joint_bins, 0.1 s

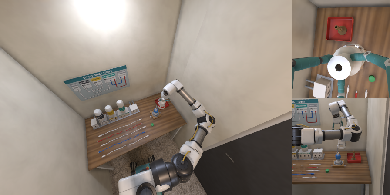R joints 72 61 -52 97 -113 96 42, 606 -361 378, 37 -10 -92, -89 24 -38, 39, tips 0 -23 198, 24 13 198, -23 13 199. Torso joints 513. Base. Camera 48 -32 1210, 59 -15 -79, -26 -97 -1

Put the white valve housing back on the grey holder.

128 124 127 126 126 127 127 34 128 128 128 127 129 128 128 128 128 128 128 128 128
